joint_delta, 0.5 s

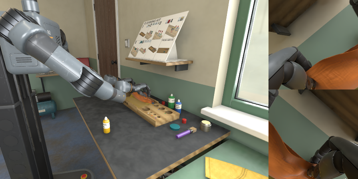R joints 48 22 -83 72 -37 -44 110, 631 107 91, 56 21 -80, 75 29 60, 0, tips 16 39 124, 24 51 125, 6 50 126, -13 48 121. L joints 1 42 -41 100 -48 -56 99, 573 270 91, 56 21 -80, -75 -28 -60, 0, tips 11 -41 123, 23 -46 123, 6 -54 126, -13 -48 121. Torso joints 729. Camera 375 -814 417, 18 94 -29, 98 -19 -1

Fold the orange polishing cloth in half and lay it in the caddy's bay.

R473516496528459482518500t507542476i498473486m500485491r500500500 L479504483508458485533501t512461477i498521488m500516491r500500500
